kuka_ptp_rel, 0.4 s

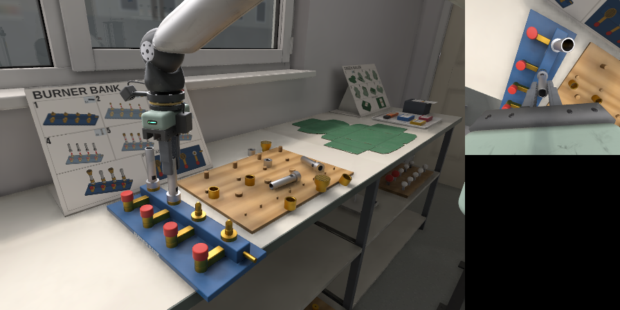R joints 19 60 -32 68 32 60 164, 572 -384 127, 0 0 -100, -61 -80 0, 20. Torso joints 544. Base. Camera 655 156 358, -35 -86 -36, -93 37 1

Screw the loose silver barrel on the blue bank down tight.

PTP_REL {A1 0.93, A2 -0.56, A3 1.94, A4 0.12, A5 -1.90, A6 -0.67, A7 -8.27}
GRIP(29.4)
